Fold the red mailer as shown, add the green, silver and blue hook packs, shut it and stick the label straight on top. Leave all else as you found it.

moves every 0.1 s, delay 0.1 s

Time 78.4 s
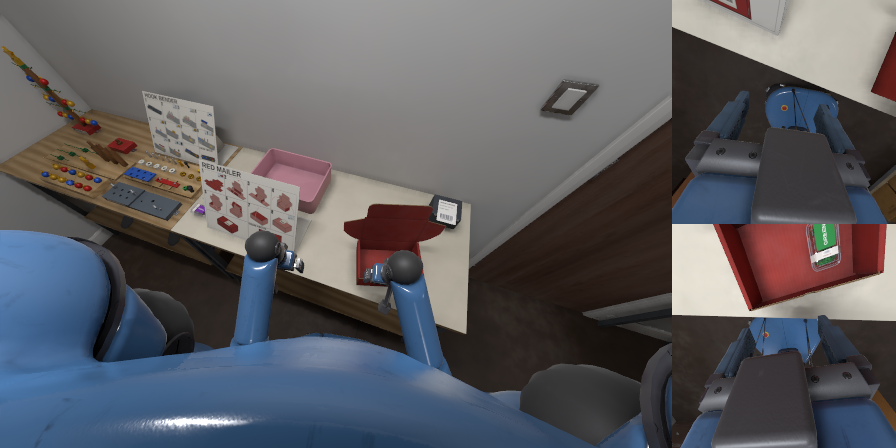C557 R537674309498598520599506484091e560652229 L460674322503598518599500484094e449651240

B503552489
B503554489
B503557488
B503558488
B503559487
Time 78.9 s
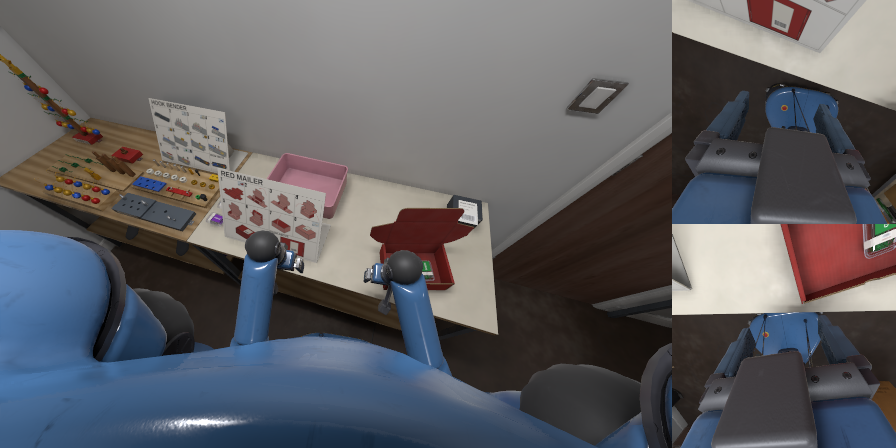C557 R537674309498598520599506484091e561652229 L460674322503598518599500484094e449651239

B504560487
B504562487
B504562487
B503563487
B503563487
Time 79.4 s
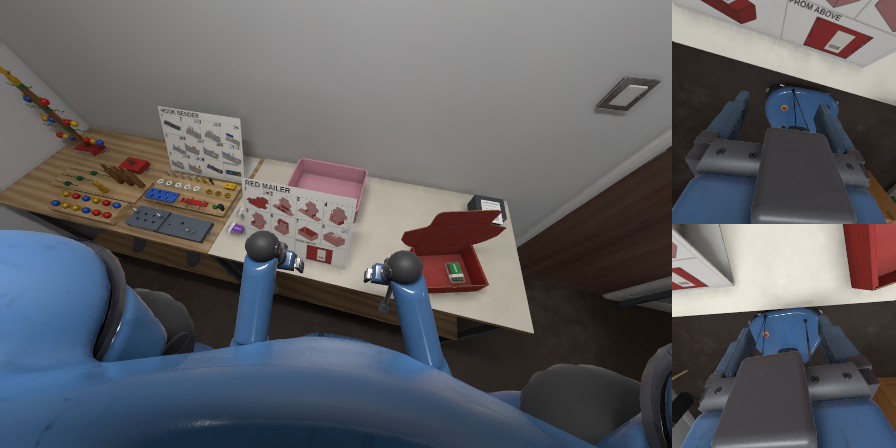C557 R537674309498598520599505484091e561652228 L460674322503598518599500484094e450651239

B504564486
B504564486
B504563487
B504563487
B504563487
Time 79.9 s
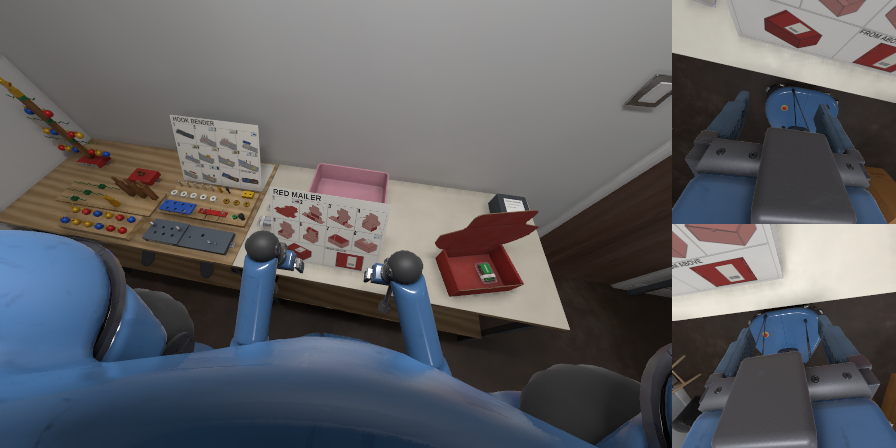C557 R537674309498598520599505484091e561652228 L460674322503598518599500484094e450651239

B503562487
B503561487
B503560487
B504559487
B504558488
